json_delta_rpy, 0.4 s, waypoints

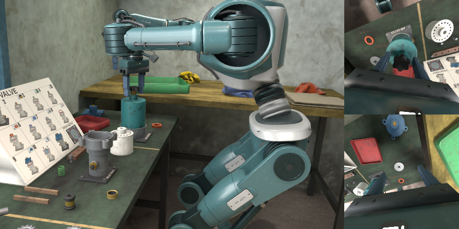R 530 -323 875, 0 0 -100, -14 -99 0, 85. L 402 -96 811, 0 -1 -100, 52 85 -1, 59. Base. Camera 77 1071 1057, 14 -95 -26, -99 -16 5

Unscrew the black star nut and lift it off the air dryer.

{"right": {"position": {"x": -0.2, "y": 0.0, "z": 0.1}}, "left": {"position": {"x": -0.1, "y": 0.1, "z": 0.2}, "rotation": {"roll": -0.3, "pitch": -0.1, "yaw": 0.5}, "grip": 0.04}, "base": {"forward": -0.5, "left": 0.1, "turn_left": 0.0}}
